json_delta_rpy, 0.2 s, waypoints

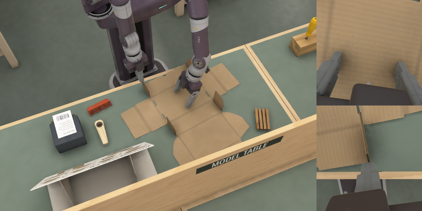R 334 -144 64, 21 3 -98, 5 -100 -2, 0. L 485 -13 19, 2 -37 -93, -100 -5 0, 85. Base. Camera 1253 -465 1380, -49 21 -85, 46 89 -4

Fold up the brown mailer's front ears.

{"right": {"position": {"x": 28.9, "y": 1.9, "z": 15.6}, "rotation": {"roll": -0.8, "pitch": 2.5, "yaw": 0.0}}, "left": {"position": {"x": -1.0, "y": -0.4, "z": -11.2}, "rotation": {"roll": 0.2, "pitch": 0.0, "yaw": 0.0}}}
